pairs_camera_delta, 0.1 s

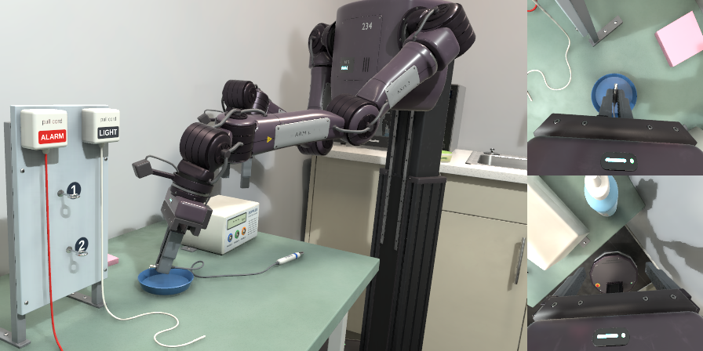R -73 6 1164, -7 98 19, -46 -20 87, 110. L -166 147 773, -34 94 7, -34 -19 92, 9. Camera 1140, 7 -98 -19

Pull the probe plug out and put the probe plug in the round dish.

R: position x=+0 y=+0 z=+0 | L: position x=-3 y=+14 z=+0 rotation rx=+0.6 ry=-2.2 rz=+0.1 grip=-9
